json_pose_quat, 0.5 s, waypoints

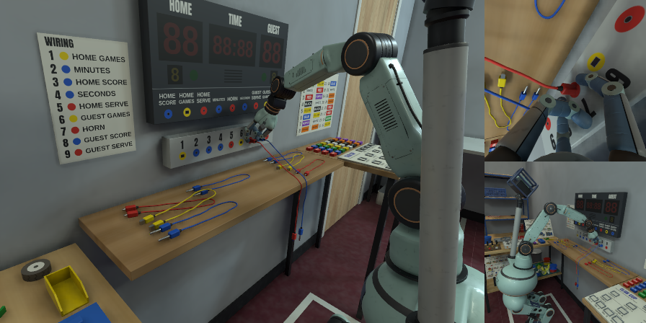R 598 -150 990, 48 -1 -87, 87 -1 48, 40, tips 0 28 100, 28 11 148, -25 7 146. Base. Camera -92 719 1262, 62 -72 -32, -74 -67 5
{"arm": {"position": [0.598, -0.150, 0.990], "rotation": [0.179, 0.688, 0.681, 0.174], "gripper": 0.040, "thumb": [0.000, 0.028, 0.100], "index": [0.028, 0.011, 0.148], "middle": [-0.025, 0.007, 0.146]}, "base": [0.000, 0.000, 0.000]}

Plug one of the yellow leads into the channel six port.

{"arm": {"position": [0.589, -0.155, 1.004], "rotation": [0.170, 0.671, 0.701, 0.171], "gripper": 0.039, "thumb": [0.000, 0.028, 0.099], "index": [0.023, 0.013, 0.147], "middle": [-0.023, 0.013, 0.147]}}
